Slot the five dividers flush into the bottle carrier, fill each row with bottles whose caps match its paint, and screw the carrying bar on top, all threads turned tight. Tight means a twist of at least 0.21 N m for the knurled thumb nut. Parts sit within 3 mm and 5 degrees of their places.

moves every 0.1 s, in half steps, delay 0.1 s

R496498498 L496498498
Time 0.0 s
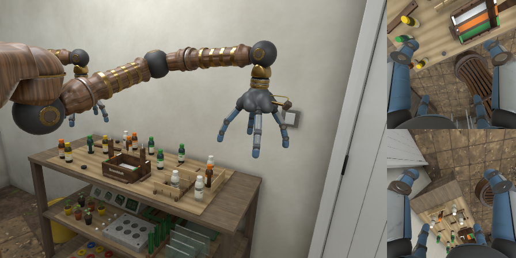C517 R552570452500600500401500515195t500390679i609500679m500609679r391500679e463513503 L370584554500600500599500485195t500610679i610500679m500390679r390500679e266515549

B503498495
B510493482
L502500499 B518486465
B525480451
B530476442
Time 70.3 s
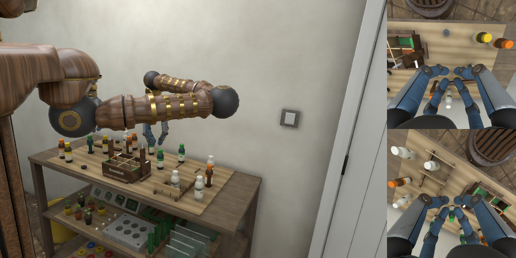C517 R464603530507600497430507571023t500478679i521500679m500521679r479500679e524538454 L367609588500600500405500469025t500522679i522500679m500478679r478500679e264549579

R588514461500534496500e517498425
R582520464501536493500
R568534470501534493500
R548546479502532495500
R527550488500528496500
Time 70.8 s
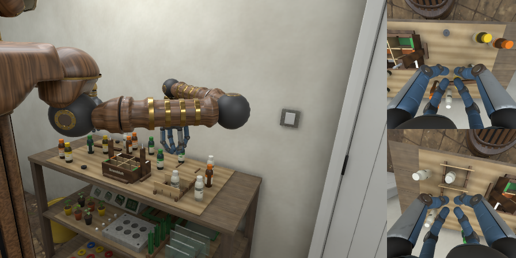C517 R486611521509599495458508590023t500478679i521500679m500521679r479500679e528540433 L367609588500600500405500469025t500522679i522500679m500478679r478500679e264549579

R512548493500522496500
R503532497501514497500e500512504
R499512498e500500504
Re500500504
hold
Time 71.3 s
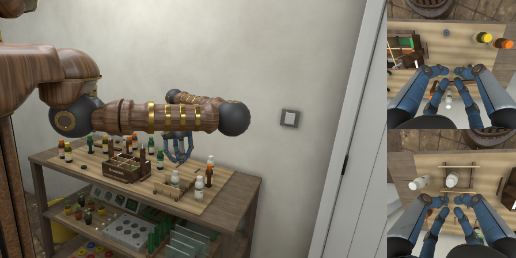C517 R489620520510599494472509595023t500478679i521500679m500521679r479500679e529545431 L367609588499600500405500469025t500522679i522500679m500478679r478500679e264549580

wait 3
R497498499
hold
R497498499
hold
hold
R501524497t500499500i502500500m500502500r498500500
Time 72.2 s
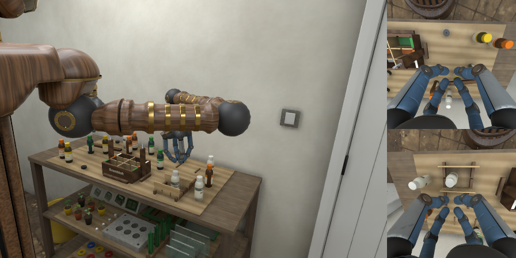C517 R489620520511599494471509595023t500478679i521500679m500521679r479500679e529545431 L367609588499600500405500469025t500522679i522500679m500478679r478500679e264549580

R504550494
R506564493
R506564493
R504556494e497530499
R503544497e498520501
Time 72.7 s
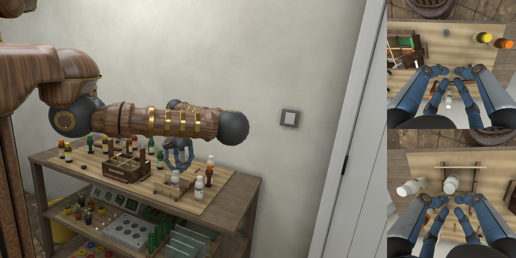C517 R490631519510599494471509595026t500477679i523500679m500523679r477500679e529553430 L367609588500600500405500469025t500522679i522500679m500478679r478500679e264549580

R503534497
R502528495
R503520497
R501518497
R498510496
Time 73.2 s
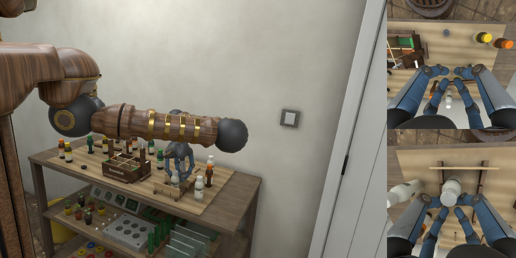C517 R491643518510599494471509595026t500477679i523500679m500523679r477500679e528558429 L367609588500600500405500469025t500522679i522500679m500478679r478500679e264549579

hold
hold
hold
Rt500506500i495500500m500495500r505500500
hold
Rt500506500i495500500m500495500r506500500
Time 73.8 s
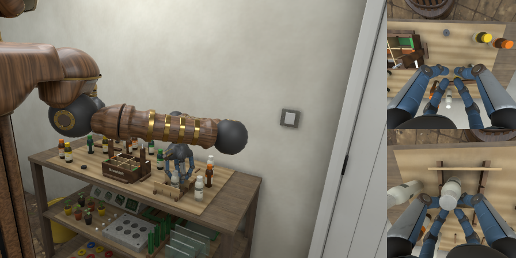C517 R491644518510599494471509595024t500479679i522500679m500522679r478500679e528559429 L367609588499600500405500469025t500522679i522500679m500478679r478500679e264549580

Rt500506500i494500500m500494500r506500500
Rt500506500i494500500m500495500r506500500
Rt500506499i494500499m500494499r506500499
Rt500500499i494500499m500499499r501500499
Rt500505497i494500497m500494497r507499496
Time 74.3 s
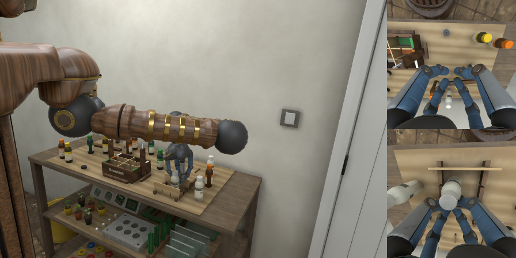C517 R491644518511599494471509595009t500487680i514500679m500516680r485501680e528559429 L367609588499600500405500469025t500522679i522500679m500478679r478500679e264549580

Rt500513492i485500490m501483490r518499489
Rt500520488i476501483m501473483r528499482
R499490498t500521487i473501481m502472481r530498480
R499476498
R499466498r528497481
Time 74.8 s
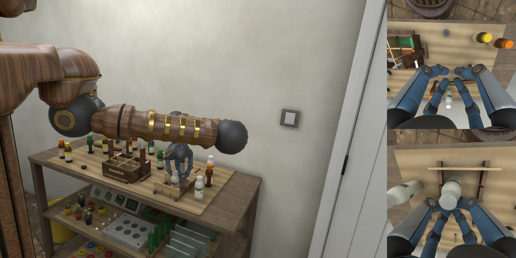C517 R491644518511599494471509595004t500490678i511500677m499513678r488502678e528559429 L367609588499600500405500469025t500522679i522500679m500478679r478500679e264549580

R499464498500498500500i475501483r528496481
R499454498500492500500e502468505
R497438499500484500500
R496422502501478502500
R494408501499472503500
